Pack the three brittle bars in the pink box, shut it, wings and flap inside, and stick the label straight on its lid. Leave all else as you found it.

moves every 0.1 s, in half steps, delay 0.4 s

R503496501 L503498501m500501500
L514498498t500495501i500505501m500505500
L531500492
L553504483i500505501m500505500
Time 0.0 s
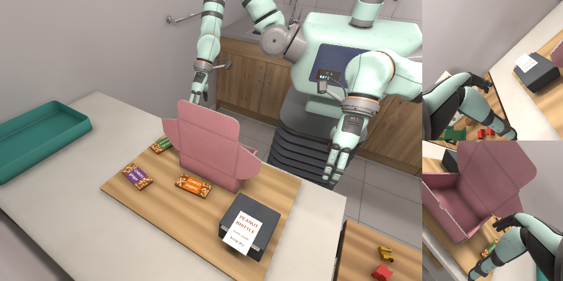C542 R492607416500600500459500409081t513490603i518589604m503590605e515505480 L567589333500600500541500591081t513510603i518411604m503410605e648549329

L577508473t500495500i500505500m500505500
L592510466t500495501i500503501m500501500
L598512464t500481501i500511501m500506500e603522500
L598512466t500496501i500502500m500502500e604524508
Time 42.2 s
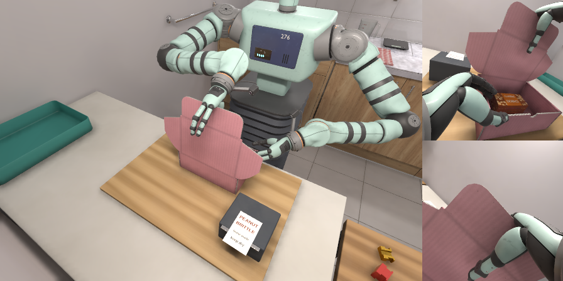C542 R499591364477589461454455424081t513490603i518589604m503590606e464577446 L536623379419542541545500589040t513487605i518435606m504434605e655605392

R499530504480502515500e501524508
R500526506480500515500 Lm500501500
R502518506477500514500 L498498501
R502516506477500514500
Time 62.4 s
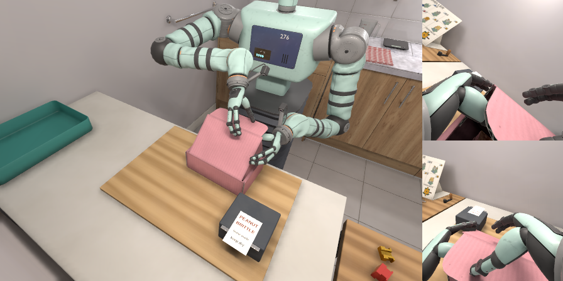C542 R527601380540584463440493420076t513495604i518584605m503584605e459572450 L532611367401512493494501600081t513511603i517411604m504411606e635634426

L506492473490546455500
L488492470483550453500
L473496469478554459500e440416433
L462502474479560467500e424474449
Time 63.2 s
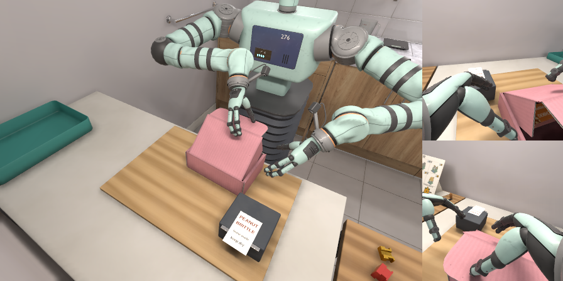C542 R528601380540584464440494420076t513495604i518584605m503584605e459572450 L545611355442571541554495584081t513511603i517411604m504411606e655574376

L445548499489564504500
L456550502492554507500
L475546502495532504500
Rt499500500 L492538502
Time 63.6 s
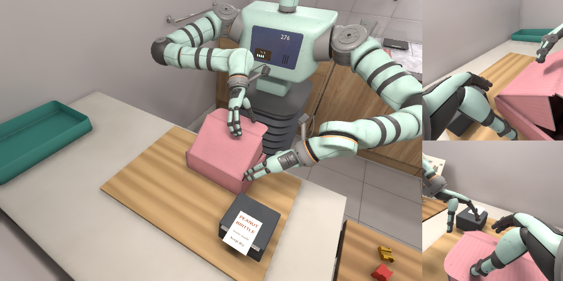C542 R528601380540584464440494420076t513495604i518584605m503584605e459572450 L536615351477584550588495548081t513511603i517411604m504411606e634578368

L501520504498502501500
L503504503498500501500
L501498502
hold
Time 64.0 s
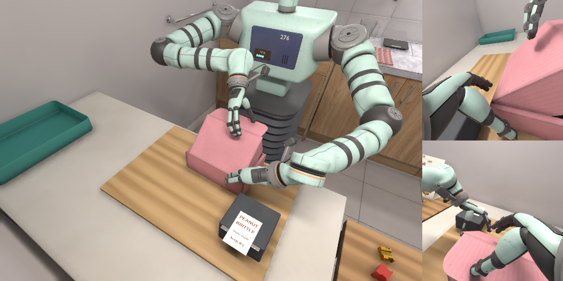C542 R527601380540584464440494420076t513495604i518584605m503584605e459572450 L526626350495586551599500511081t513511603i517411604m504411606e613586368

hold
hold
L502502506
R501498502 L501506510
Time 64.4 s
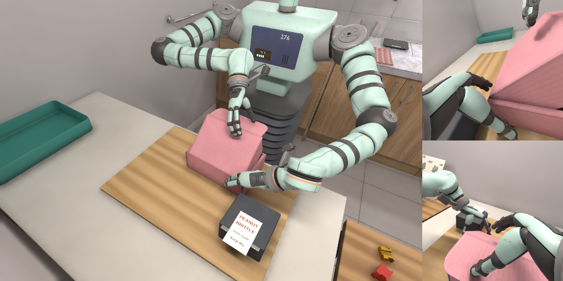C542 R528601380540584464440494420076t513495604i518584605m503584605e459572450 L526629350495586550600500510081t513511603i517411604m504411606e613588369

R499504503496504506500 L504504511
R495510504490510514500 L504500513
R494516502485514520500
R496520501484516522500e525538488
R495518497485514524500e529554491
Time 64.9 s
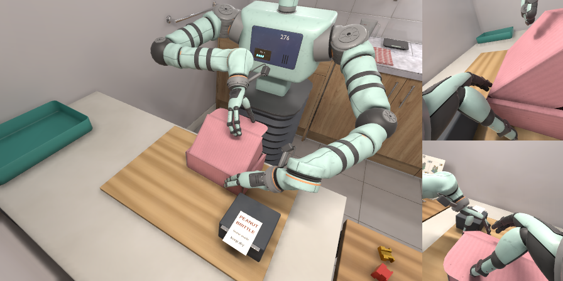C542 R528601380540584464440494420076t513495604i518584605m503584605e459572450 L526630351495586550600500510081t513511603i517411604m504411606e613588369

R494516496487512525500t499503500i500498500m500497500e532558494 L501498502
R496514495489512525500t500507501i500495501m500498500e533558498
R496512495489510525500t500513502i500492501m500496500e534552500 L501496502
R499512496490510522500t500518501i500489501m500494500e530548503 Li501500500
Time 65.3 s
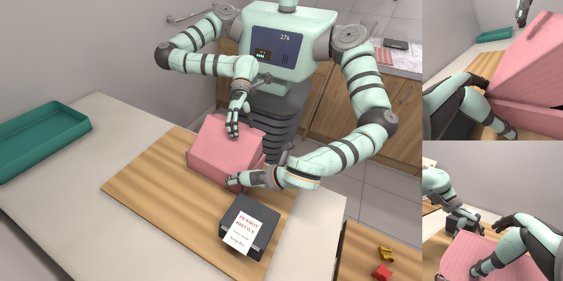C542 R526604380527585454435481426077t513494604i518584605m503584605e463577448 L527631352495586550600500510081t513511603i517411604m504411606e614589369

R499514498491508518500t499515501i500492500m500495500e527544506
R497514499492504513500t499505500i500499500m500499500e517532507 Li501502501
R498516501497502509500i500503500e512522504
R503518503501502508500 Li502504502
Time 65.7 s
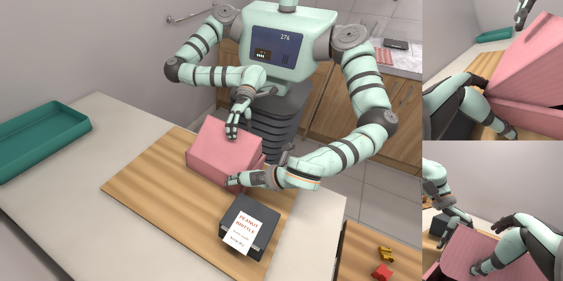C542 R525607378505583444435460435071t514497604i518579606m504582605e470589447 L527631352495586550600500510081t513511603i517410604m504411606e614589369

R506518506502502508500t498504500i500497500m500497500
R504510505 Li502504502
R501502504501500502500 Li502504502
Rt499504499i500498499m500497500 Li502505502
